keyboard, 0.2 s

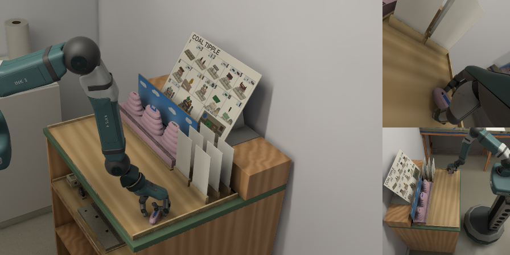R -33 1137 1259, 3 100 -1, 100 -3 6, 29, tips 15 16 124, 15 76 125, 6 44 74. Camera 1161, 4 54 84, 100 -7 0

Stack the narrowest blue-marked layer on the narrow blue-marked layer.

> s1 i6 e9 x1
